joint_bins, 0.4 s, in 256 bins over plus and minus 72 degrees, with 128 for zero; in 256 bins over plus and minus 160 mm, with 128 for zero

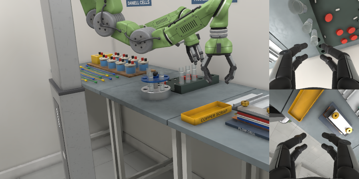R joints 52 -9 63 64 106 164 91, 338 -527 205, 0 0 -100, 79 -61 0, 42, tips 19 -28 146, 18 29 146, -18 29 147, -18 -29 147. L joints -24 14 34 61 139 116 60, 593 -23 159, 25 -7 -97, 27 96 0, 36, tips 18 26 147, 18 -26 147, -18 -26 147, -18 26 147. Torso joints 847. Base. Camera -345 -1391 508, 36 89 -29, 91 -40 -8

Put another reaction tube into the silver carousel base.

128 128 128 128 128 128 128 85 128 128 128 128 128 128 128 128 128 128 128 128 128 128 127 128 129 127 129 78 128 126 128 128 131 128 128 131 128 128 126 128 128 128 128 128
